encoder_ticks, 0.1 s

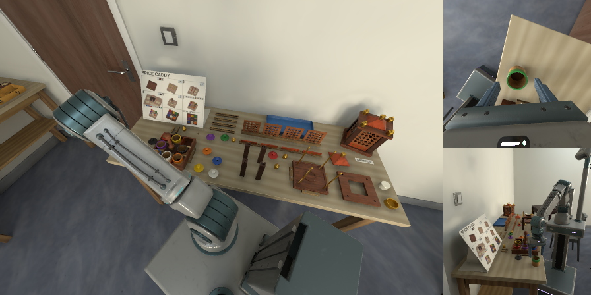R joints -8 52 -20 80 21 51 -63, 666 -48 78, 0 0 -100, 71 -71 0, 74. Torso joints 559. Base. Head -55 52. Camera -33 89 743, 36 -50 -79, -82 -58 0
1959,2643,1817,2960,2283,2631,1331,74,559,0,0,2048,1427,2639

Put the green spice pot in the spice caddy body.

1960,2646,1819,2961,2284,2625,1329,74,559,0,0,2048,1427,2639
